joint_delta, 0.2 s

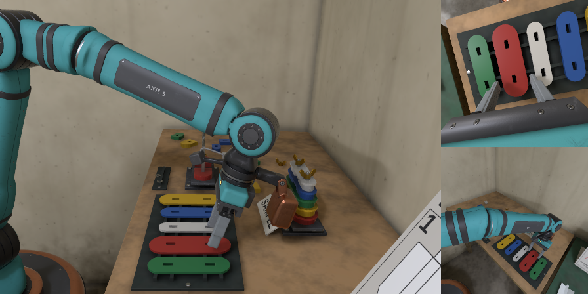R joints 8 15 94 -6 88 -18, 718 -113 49, -31 -6 -95, -20 98 0, 63. Camera 830 -779 465, -15 93 -33, 99 17 3

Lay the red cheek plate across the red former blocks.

R500500507502490500500
